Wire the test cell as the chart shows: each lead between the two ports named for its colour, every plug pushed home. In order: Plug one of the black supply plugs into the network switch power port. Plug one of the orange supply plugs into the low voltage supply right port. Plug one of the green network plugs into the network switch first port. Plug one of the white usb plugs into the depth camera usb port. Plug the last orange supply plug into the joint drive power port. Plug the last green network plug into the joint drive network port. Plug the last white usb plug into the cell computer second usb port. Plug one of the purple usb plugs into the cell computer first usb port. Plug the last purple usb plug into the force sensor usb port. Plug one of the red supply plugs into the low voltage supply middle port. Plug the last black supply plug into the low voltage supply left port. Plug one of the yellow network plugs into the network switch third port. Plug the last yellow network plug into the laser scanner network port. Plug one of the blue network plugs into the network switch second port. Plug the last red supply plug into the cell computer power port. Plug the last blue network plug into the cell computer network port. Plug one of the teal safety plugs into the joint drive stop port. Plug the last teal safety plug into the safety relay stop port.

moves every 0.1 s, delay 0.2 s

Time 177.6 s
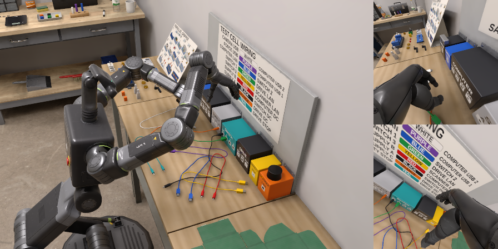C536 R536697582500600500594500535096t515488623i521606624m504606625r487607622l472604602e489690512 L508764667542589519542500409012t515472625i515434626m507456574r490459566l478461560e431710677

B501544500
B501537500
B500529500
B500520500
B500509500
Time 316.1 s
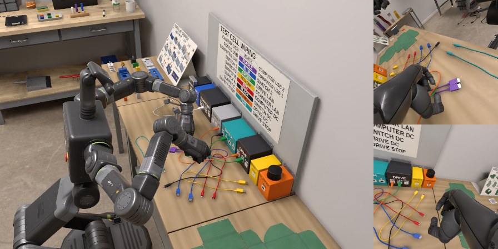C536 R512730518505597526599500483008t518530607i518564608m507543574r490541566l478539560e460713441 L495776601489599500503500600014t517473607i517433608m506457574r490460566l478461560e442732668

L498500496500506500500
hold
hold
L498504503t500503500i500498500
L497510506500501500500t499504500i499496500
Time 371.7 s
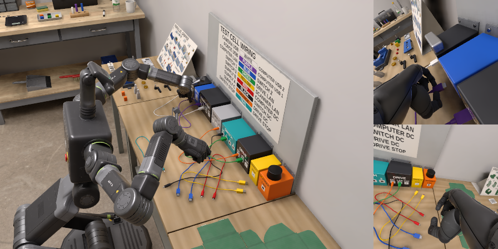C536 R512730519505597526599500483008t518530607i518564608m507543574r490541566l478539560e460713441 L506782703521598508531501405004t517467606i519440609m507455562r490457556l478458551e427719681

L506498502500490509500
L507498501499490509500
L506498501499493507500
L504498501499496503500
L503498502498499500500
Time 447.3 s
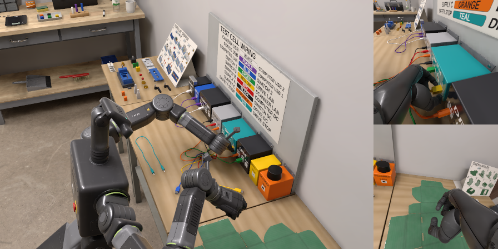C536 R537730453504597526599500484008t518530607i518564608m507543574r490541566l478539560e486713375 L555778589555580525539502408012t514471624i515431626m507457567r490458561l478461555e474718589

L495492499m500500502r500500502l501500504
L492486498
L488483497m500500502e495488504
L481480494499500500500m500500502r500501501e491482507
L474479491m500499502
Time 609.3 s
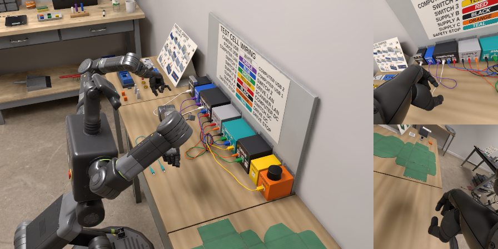C536 R491757539517599499491500400009t517530606i518564608m506543574r490540565l479540560e491679499 L467730642520597483436500423011t515472625i515434626m506457574r490460566l479461559e378713667

R485513522501521502500
R485513522501521502500
R485512522501520501500
R484512523501520501500
R485512522502521501500e504517516
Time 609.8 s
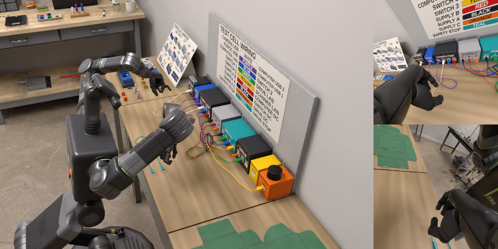C536 R484764551513599493457500410009t517530606i518565608m506543574r490540566l479539560e493686511 L467730642520597483436500423011t515472625i515434626m506457574r490460566l479461559e378713667

R485513522502521501500e510525512
R485513522502521501500e515533508
R485513522501520501500e514534507
R485512522501520501500e512535506
R485512522502520501500e511534505
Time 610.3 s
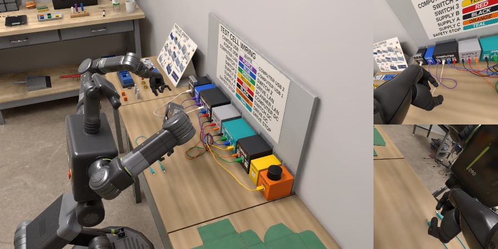C536 R477770562509599491428500431009t517529606i518565608m506543574r490540566l479539560e497699516 L467730642520597483436500423011t515472625i515434626m506457574r490460566l479461559e378713667

R485512521502520501500e510534503
R488509516502517500500e506524503
R491506511501512500500e504518501
R495503506501506500500e502510501
Re501505500
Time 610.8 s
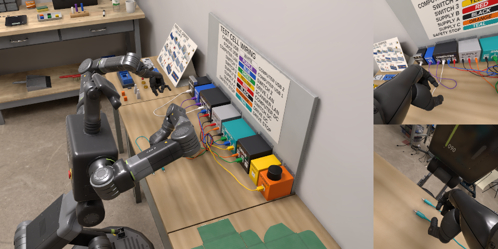C536 R470776573505599490410500457009t517529606i518565608m506543574r490540566l479539560e501712518 L467730642520597483436500423011t515472625i515434626m506457574r490460566l479461559e378713667

hold
hold
hold
hold
hold
R500499497 L500499497
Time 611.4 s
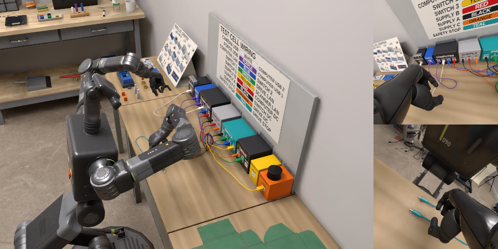C536 R469777574504599491408500460009t517529606i518565608m506543574r490540566l479539560e501713518 L467730642520597483436500423011t515472625i515434626m506457574r490460566l479461559e378713667

hold
hold
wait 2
R501504496
R502510493
R504518489
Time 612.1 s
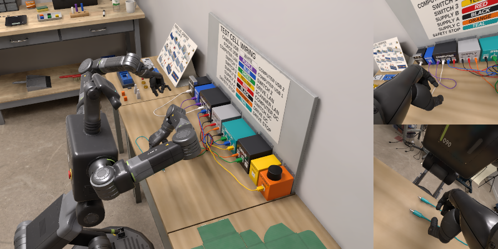C536 R470777573505599491408500460009t517529606i518565608m506543574r490540566l479539560e502714518 L467730641520597483436500423011t515472625i515434626m506457574r490460566l479461559e378713667

R505522487500501500500
R505522488
R504519490
R503516493 L499498499
R501513496
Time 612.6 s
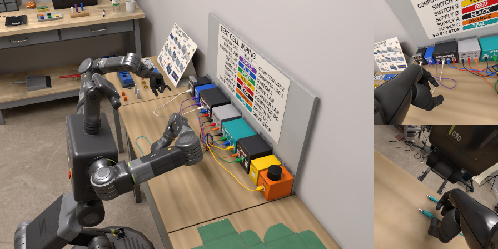C536 R472787568504599490408500460009t517529606i518565608m506543574r490540566l479539560e504719514 L467730641520597483436500423011t515472625i515434626m506457574r490460566l479461559e378713667

R500509498
R500505498
R500502498
hold
Rt500503500i500498500
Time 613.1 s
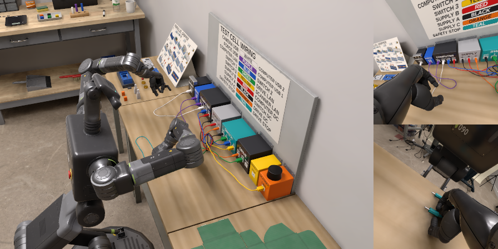C536 R472791567504599491408500460009t517529606i518565607m506543574r490540566l479539560e505721514 L467730641520597483436500423011t515472625i515434626m506457574r490460566l479461559e378713667

Rt500505500i500496500
hold
Ri500496500
Ri500496500
Rt500501500i500496500
Rt500502500i500496500
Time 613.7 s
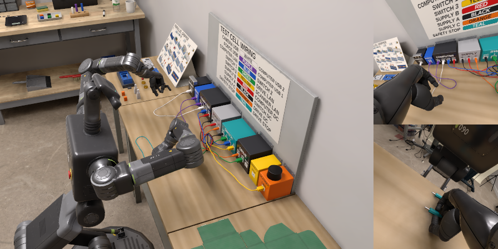C536 R472792567504599490408500460002t517534606i518560607m506543574r490540566l479539560e505721514 L467730641520597483436500423011t515472625i515434626m506457574r490460566l479461559e378713667

Rt500498500i500500501
Rt501506496i501493496m500500498r500501498l500501499
Rt502515491i503486491m500500497r500500497l501500497
Rt503521487i504481487m500500497
R499498499t503519489i504483489m500500497r500500497l501500497
R499495499t503519489i504482488m500500497r500500497
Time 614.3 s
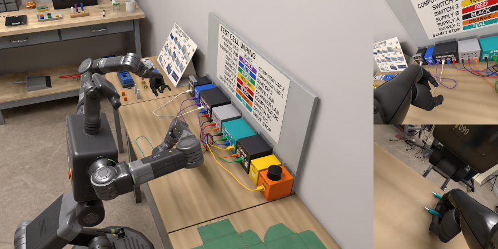C536 R473792567504599490408500460000t518537604i519556606m506543572r490540564l479539558e505721514 L467730641520597483436500423011t515472625i515434626m506457574r490460566l479461559e378713667

R499490499m500500497r500500497l500500498
R500486499m500500497r500500497l500500498
R500479499m500500497l500500498
R499474499i504481488m500500497r500501497l500501498
R499475498
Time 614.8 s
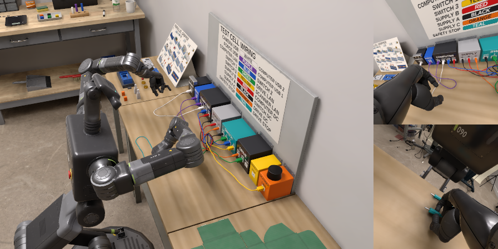C536 R473788567505599490408500460000t518537604i519556606m506544567r491540560l479539554e505718513 L467730641520597483436500423011t515472625i515434626m506457574r490460566l479461559e378713667

R499481498m500501497l500501498
R500490499i504481487r499501499
R500496499
hold
Rr500501499l500501499
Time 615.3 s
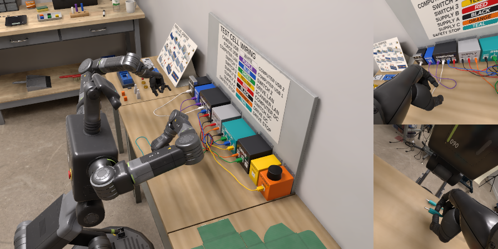C536 R472779567504599491408500460000t518537604i519556607m506544563r490541557l479540552e504715512 L467730641520597483436500423011t515472625i515434626m506457574r490460566l479461559e378713667

hold
R503499498501498500500
R508499497501495499500
R517498496501490497500
R525498494501485495500
R532498492502481494500
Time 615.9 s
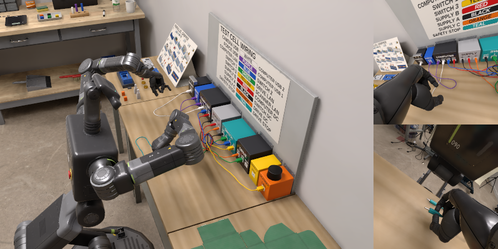C536 R475779567506599492410501456000t518537604i519556607m506545563r490542556l478541551e504714512 L467730641520597483436500423011t515472625i515434626m506457574r490460566l479461559e378713667

R534498491502480493500e498491500
R534498491503480493500
R533497492503480494500
R533498491503480494500
R534498492504480494500
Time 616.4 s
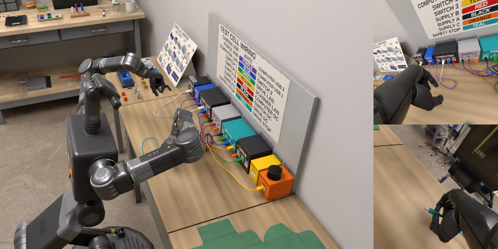C536 R491779564517598499429512431000t518537604i519556607m506545563r490542556l478541551e504711510 L467730641520597483436500423011t515472625i515434626m506457574r490460566l479461559e378713667

R535498491504480494500
R535498491505480495500
R534498491505481495500
R534498491505480496500
R534498491505480496500
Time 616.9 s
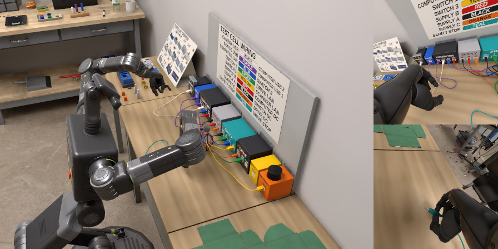C536 R509778561524596513458523412000t518537604i519556607m506545563r490542556l478541551e506709503 L467730641520597483436500423011t515472625i515434626m506457574r490460566l479461559e378713667

R535498490506480496500
R535498491506481497500t503518490i504481486r500501499
R535498491506481497500
R536498491507481498500
R535498490507480498500e502501474
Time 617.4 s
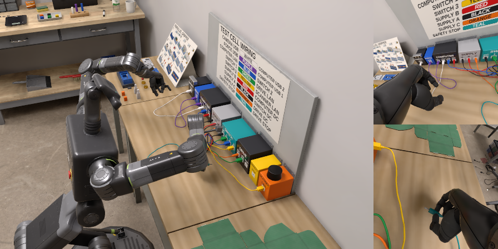C536 R526778557522593530490533406000t518537605i519556607m506545563r490543556l478541551e508709492 L467730641520597483436500423011t515472625i515434626m506457574r490460566l479461559e378713667

R536498491507481499500e501501476
R535499492506482499500
R534501496505485499500
R531505500503490499500
R528509505
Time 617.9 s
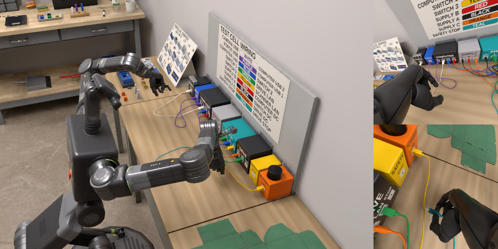C536 R543777554511588545520543412000t518537605i519556607m506545563r490543555l478542550e509711482 L467730641520597483436500423011t515472625i515434626m506457574r490460566l479461559e378713667

R527511508501499500500
R523510508
R518507506
R511504503
hold
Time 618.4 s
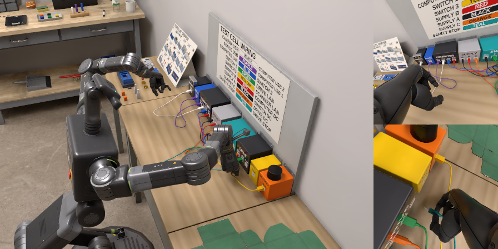C536 R557782558508587548526545414000t518537605i519556607m506545563r490543555l478542550e510717489 L467730642520597483436500423011t515472625i515434626m506457574r490460566l479461559e378713667

hold
hold
R502499499499499502500
R504498500498498504500
R506498501498498506500
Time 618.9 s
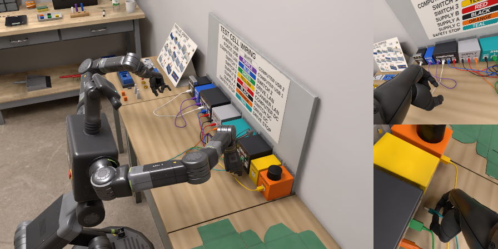C536 R559783558509587548526545414000t518537605i519556607m506545563r490543555l478542550e510717490 L467730641520597483436500423011t515472625i515434626m506457574r490460566l479461559e378713667

R507498502498498507500
R506499501498498505500
R505499501
R504499500
hold
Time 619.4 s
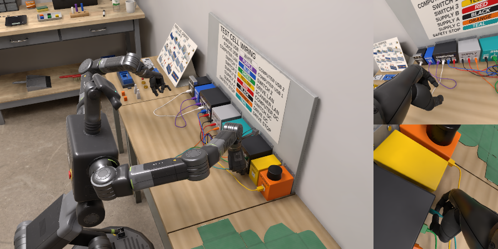C536 R562783559499589545525544414000t518537605i519556607m506545563r490543555l478542550e509719497 L467730641520597483436500423011t515472625i515434626m506457574r490460566l479461559e378713667

R501499499
R501499499
hold
Ri505481485
hold
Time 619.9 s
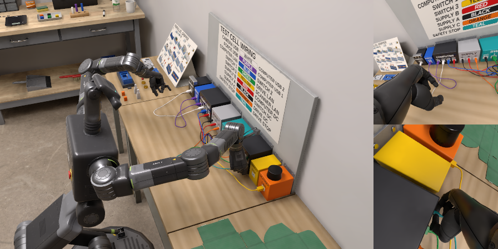C536 R563783559499589545525544414000t517537605i519556607m506545563r490543555l478542550e509720498 L467730641520597483436500423011t515472625i515434626m506457574r490460566l479461559e378713667

R501499499500501501500
R502499499500502501500
R504499500501503500500
R507498501501504499500
R508498502
R509499503500502500500
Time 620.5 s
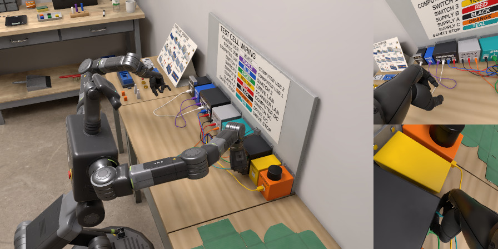C536 R563783560500589545522544413000t516537604i519556607m506545563r490543555l478542550e509720499 L467730641520597483436500423011t515472625i515434626m506457574r490460566l479461559e378713667

R509499502
R508499501t506518491
R507499500
hold
hold
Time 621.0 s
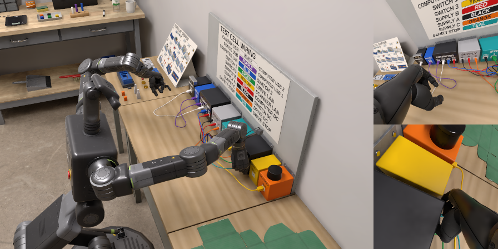C536 R566783560501589545520544412000t514538604i519556607m506545563r490543555l478542550e508721502 L467730641520597483436500423011t515472625i515434626m506457574r490460566l479461559e378713667

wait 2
R502499500
hold
R501499500t506514494i503485490
Rt502505498i501494497
Rt500499500i500500501
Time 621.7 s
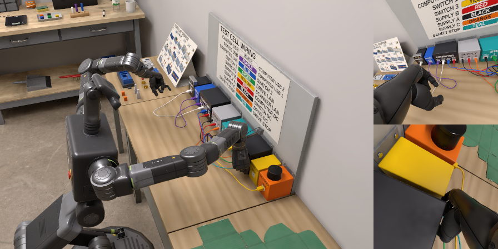C536 R566783560501589545520544412000t515537604i519556607m506545563r490543555l478542550e508721502 L467730641520597483436500423011t515472625i515434626m506457574r490460566l479461559e378713667

Ri500501500
Rt500499500i500501500
Rt500498500i500502499
R499499498t500496500i499503499
Rt500496500
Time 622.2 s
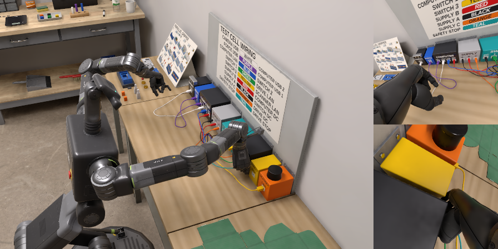C536 R567783561501589545520544412001t514535605i518559607m506545563r490543555l478542550e508721503 L467730642520597483436500423011t515472625i515434626m506457574r490460566l479461559e378713667

Ri500503500m500500501r500500501l500500501
Rt502499501m500499505r500498504l500499503
Rt503500501i500502501m500500506r500497505l501497504
R498496499t503500501m500500506r500498506l501498505
R496492498t502499501m500500506l500499503
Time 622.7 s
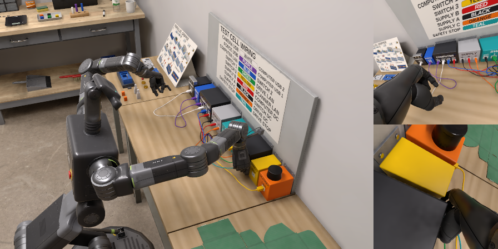C536 R567783561501589545520544412007t516531605i518563607m506544567r490541559l478540553e508721502 L467730641520597483436500423011t515472625i515434626m506457574r490460566l479461559e378713667

R491486496499500499500m500499505l500500502
R486482494497501498500r500500502l500500502
R478481492492501496500r500500502
R471483490487501494500r500500502l501500502
R465484489484501493500r500500502
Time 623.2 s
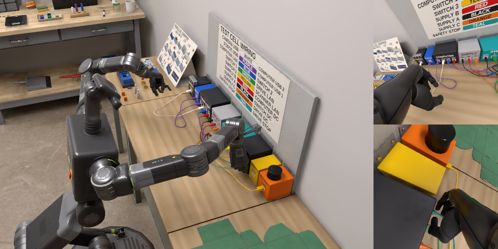C536 R562777559504591541520539410008t518530606i518563608m506543574r490540564l478539558e508716498 L467730641520597483436500423011t515472625i515434626m506457574r490460566l479461559e378713667

R463485489483501493500l500500502
R463486488482501492500l500500501
R464487489483501493500
R471489491486501494500
R479492494490500496500e494488510
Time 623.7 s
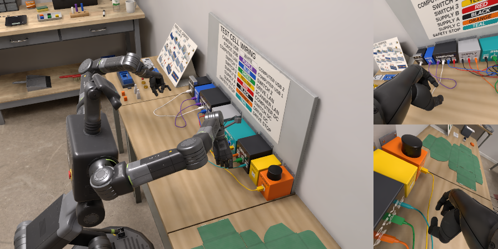C536 R545770553517598514522510403008t518530606i518564608m506543574r490540566l479539559e506706498 L467730641520597483436500423011t515472625i515434626m506457574r490460566l479461559e378713667

R489496496494500498500
hold
R499499498
hold
hold
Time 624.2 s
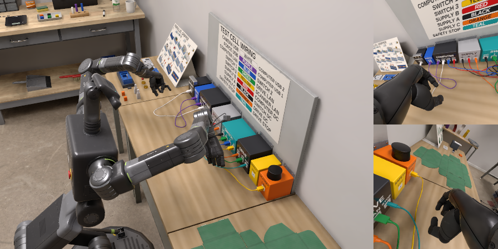C536 R539768551521598505522500402008t518530606i518564608m506543574r490540566l479539559e504703501 L467730641520597483436500423011t515472625i515434626m506457574r490460566l479461559e378713667

R499499499
hold
R499499500
hold
R499499499
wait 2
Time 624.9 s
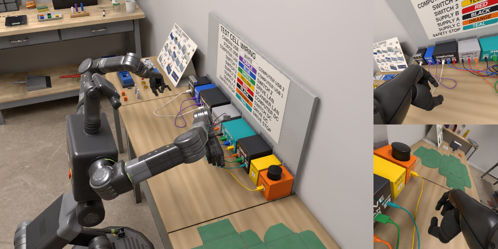C536 R539768551521598505522500402008t518530606i518564608m506543574r490540566l479539559e504703501 L467730641520597483436500423011t515472625i515434626m506457574r490460566l479461559e378713667

hold
R491498501500502500500t500499500i499501500
R480498504500504501500
R465497509500507502500e493492513
R454497512500510502500e490488518
R448496513500512502500e488487522
R446497513500512502500e486486522
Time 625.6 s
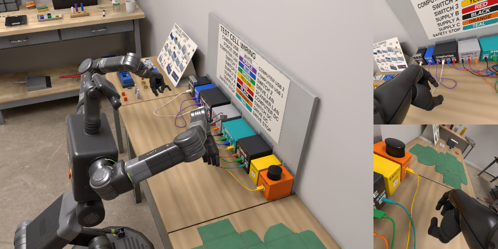C536 R530768553519598503515500401009t518529606i518564608m506543574r490540566l479539559e502700505 L467730641520597483436500423011t515472625i515434626m506457574r490460566l479461559e378713667

R446497513500512503500e486488522
R446497513500513503500e487492522
R446497513500513503500e493503519
R446497513500512503500e501517515
R446497513501512504500e506527515
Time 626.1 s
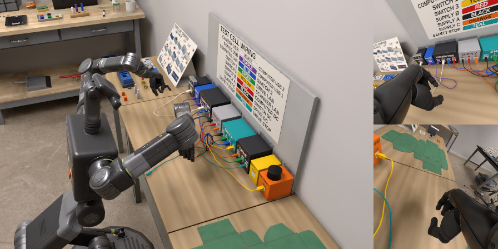C536 R504767560517599499494500400009t518529606i518565608m506543574r490540566l479539559e496696515 L467730641520597483436500423011t515472625i515434626m506457574r490460566l479461559e378713667

R447497513501512503500e503527517
R447497512501513503500
R449497512501512503500
R458497510501510502500
R470498507500507502500
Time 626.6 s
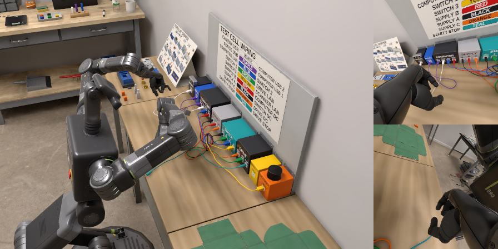C536 R477765567512599497474500403009t518529606i518565608m506543574r490540566l479539559e496704523 L467730641520597483436500423011t515472625i515434626m506457574r490460566l479461559e378713667

R485499502
R494500500
hold
hold
hold
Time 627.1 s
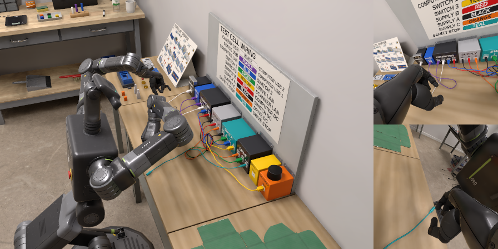C536 R467765570510599496466500406009t518529606i518565608m506543574r490540566l479539559e494704527 L467730641520597483436500423011t515472625i515434626m506457574r490460566l479461559e378713667

R500499499501496500500t500498500i500503500
R500499498501492500500
R499500497500487500500t500498500i500502500
R499500497500483500500
R499500498500480499500
R499500497500479499500
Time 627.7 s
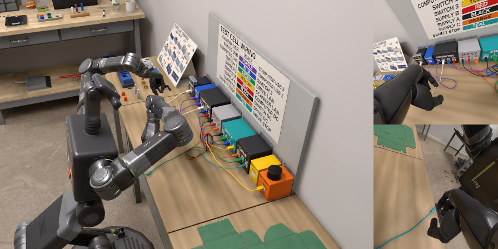C536 R467765569510600498478500402013t518527606i517567608m506543574r490540566l479539559e493704528 L467730641520597483436500423011t515472625i515434626m506457574r490460566l479461559e378713667

R499501497500479500500
R499501497500480500500
R499501497500479500500
R499500498500479500500
R499500498500480500500
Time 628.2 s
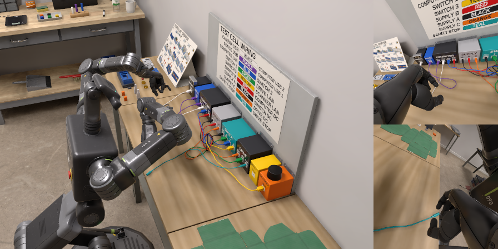C536 R467766569510599501513500401013t518527606i517567608m506543574r490540566l479539559e492704529 L467730641520597483436500423011t515472625i515434626m506457574r490460566l479461559e378713667

R499500497500480500500
R499501497500479499500
R499501497500479499500
R499500497500480500500e499491496
R500500497500480500500e495481495
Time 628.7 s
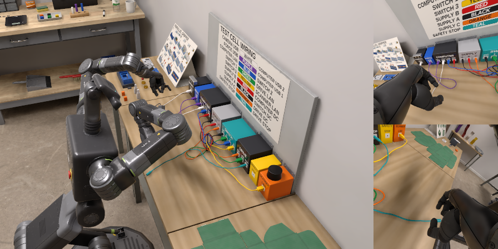C536 R467767568509599505547500412013t518527606i517567608m506543574r490540566l479539559e492703528 L467730641520597483436500423011t515472625i515434626m506457574r490460566l479461559e378713667

R500500497500480500500
R499500497500479500500
R499501497500479500500
R500501498501479500500
R500501498500480500500
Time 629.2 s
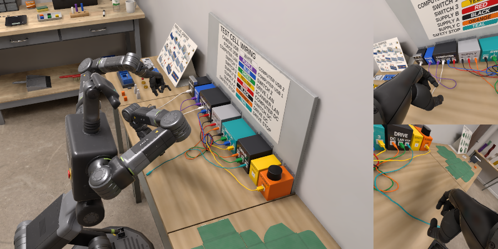C536 R466768567507599508575500434013t518527606i517567608m506543574r490540566l479539559e492698525 L467730641520597483436500423011t515472625i515434626m506457574r490460566l479461559e378712667

R500500497500480500500
R499500497500480500500
R499500497501479500500
R499501498500479500500
R500501498500479500500
